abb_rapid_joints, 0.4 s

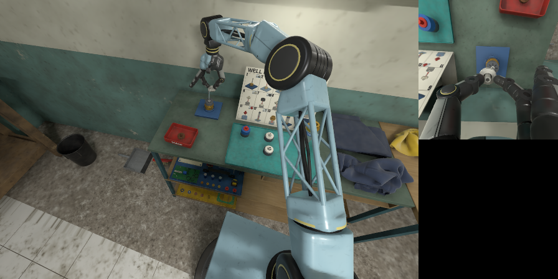R joints -22 54 33 56 -27 77 -48, 752 518 207, -1 0 -100, -13 99 0, 18, tips 0 -20 176, 30 106 172, 0 21 178, -30 101 174. Torso joints 470. Camera 8 232 792, 55 22 -81, 37 -93 0
MoveAbsJ [-21.9,53.9,33.4,56.2,-26.7,76.9,-47.7], vmax, fine, tool0;
g_MoveTo 17.8;
Set_thumb [0.0,-19.8,176.0];
Set_index [30.3,105.9,171.7];
Set_middle [0.0,21.4,178.3];
Set_ring [-30.3,101.4,174.3];
Set_torso [469.8];

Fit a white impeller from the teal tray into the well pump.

MoveAbsJ [-24.8,58.1,32.0,49.6,-27.5,78.3,-46.7], vmax, fine, tool0;
g_MoveTo 2.8;
Set_thumb [0.0,-11.8,173.2];
Set_index [30.3,107.3,171.1];
Set_middle [0.0,7.5,173.6];
Set_ring [-30.3,107.4,170.1];
